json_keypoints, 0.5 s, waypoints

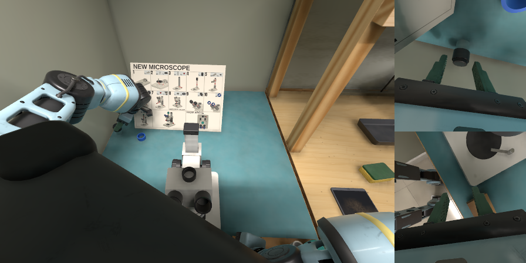R 225 24 103, 4 41 -91, 97 22 14, 46. L 445 658 60, -32 55 -77, -86 -51 -1, 51. Base. Head 31 47. Camera 123 42 647, 58 36 -73, 52 -85 0
{"right": {"points": [220.8, -25.2, 211.8, 193.3, 17.0, 98.0, 257.3, 31.7, 107.2]}, "left": {"points": [483.3, 592.2, 152.7, 414.5, 639.9, 59.6, 475.8, 676.1, 60.1]}, "base": [0.0, 0.0, 0.000], "head": [0.548, 0.820]}

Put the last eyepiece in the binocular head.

{"right": {"points": [220.9, -25.2, 211.8, 193.4, 17.0, 98.0, 257.4, 31.6, 107.3]}, "left": {"points": [474.7, 605.4, 134.2, 406.4, 653.2, 40.8, 468.0, 688.7, 41.0]}, "base": [0.0, -0.1, 0.000]}
